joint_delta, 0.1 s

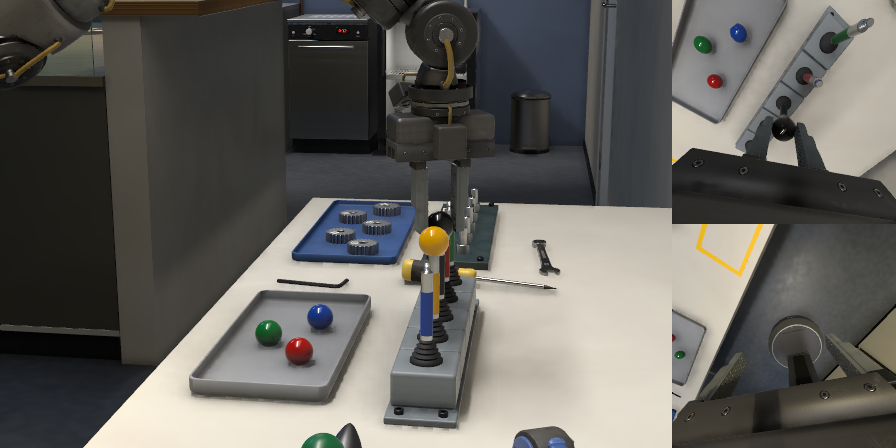R joints 129 -2 -104 94 -71 38 -172, 456 19 272, 0 0 -100, 0 -100 0, 110. L joints -46 142 0 77 -37 43 -79, 533 591 159, 0 1 -100, 38 92 1, 31. Torso joints 666. Camera 1467 -195 456, -80 55 -24, 57 82 -1

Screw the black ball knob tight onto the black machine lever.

R499501500501500499500500 L499504497502505498200469
